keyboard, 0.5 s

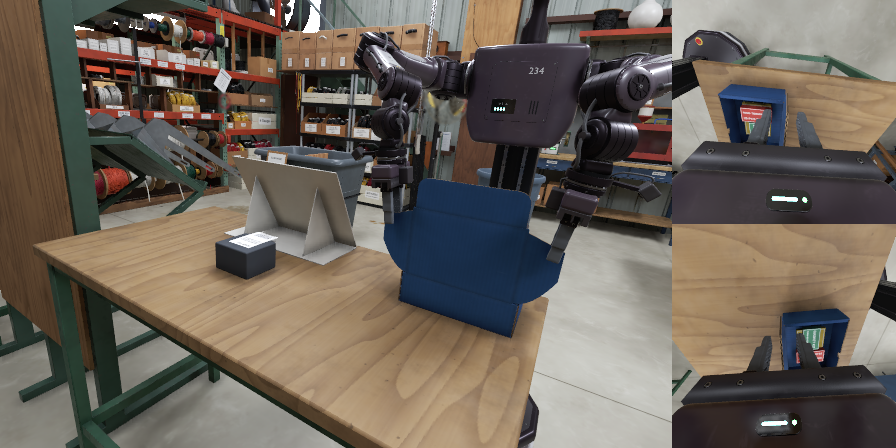R 145 222 819, 13 99 -6, 53 -2 85, 35. L 421 224 640, -10 99 10, -54 3 -84, 36. Base. Camera 427, 2 29 96, 100 -6 0

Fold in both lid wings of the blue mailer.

R> f1 x35 L> x36
